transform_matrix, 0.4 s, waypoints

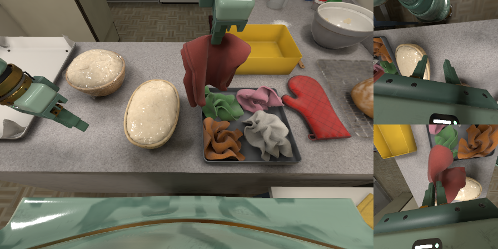R 445 -62 307, 34 2 -94, -94 -3 -34, 6. L 309 268 171, 0 -26 -97, 32 92 -25, 40. Base. Head 0 60. Camera 119 -1 500, 50 0 -87, 0 -100 0
right matrix: 0.036 -0.942 0.335 0.445 -0.999 -0.030 0.022 -0.062 -0.011 -0.336 -0.942 0.307; gripper: 0.006
left matrix: -0.949 0.315 0.001 0.309 0.304 0.916 -0.260 0.268 -0.082 -0.247 -0.966 0.171; gripper: 0.040
base: 0.000 0.000 0.000
head: 0.002 1.049

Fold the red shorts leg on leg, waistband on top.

right matrix: 0.036 -0.941 0.336 0.444 -0.999 -0.031 0.021 -0.061 -0.010 -0.336 -0.942 0.307; gripper: 0.007
left matrix: -0.949 0.314 -0.001 0.308 0.303 0.916 -0.264 0.269 -0.082 -0.250 -0.965 0.171
base: -0.002 -0.015 0.001
